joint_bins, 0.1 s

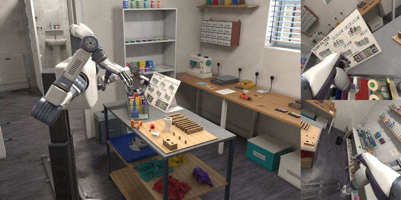R joints 132 96 -75 123 -79 107 -151, 319 -421 526, 0 0 -100, 100 0 0, 96, tips 15 -12 123, 21 106 124, 4 106 125, -13 107 122, -28 104 102. L joints -13 54 37 95 42 -75 19, 420 661 194, -1 0 -100, -80 -60 1, 52, tips 15 -1 124, 15 -92 125, 7 -43 74, -10 -40 66, -21 -39 59. Torso joints 833. Base. Camera 468 -1582 869, 0 95 -33, 100 0 -1

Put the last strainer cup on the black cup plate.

128 128 128 128 128 128 128 255 128 128 128 128 128 128 128 128 128 128 128 128 128 128 128 131 127 120 136 128 127 131 139 128 128 128 128 128 128 128 128 128 128 128 128 128 128 128 128 128 128 128
